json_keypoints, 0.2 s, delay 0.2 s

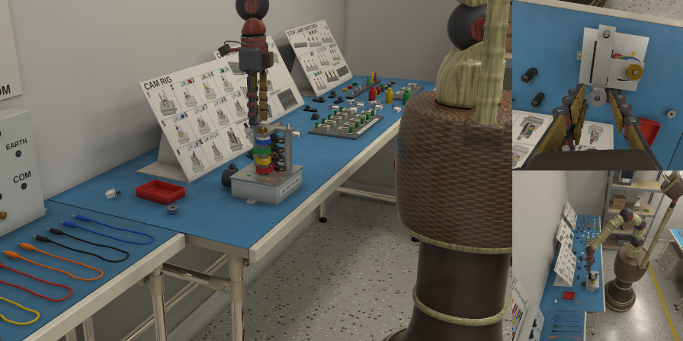R 532 206 194, 0 0 -100, -11 99 0, 36. Base. Camera -111 1580 615, 40 -85 -35, -91 -42 -2
{"arm": {"points": [532.5, 206.2, 314.1, 535.0, 178.0, 194.1, 528.9, 233.7, 194.0]}, "base": [0.0, 0.0, 0.000]}

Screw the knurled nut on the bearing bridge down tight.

{"arm": {"points": [532.9, 206.6, 314.3, 534.0, 187.3, 194.4, 530.3, 225.1, 194.2]}, "base": [-0.1, 0.2, 0.000]}
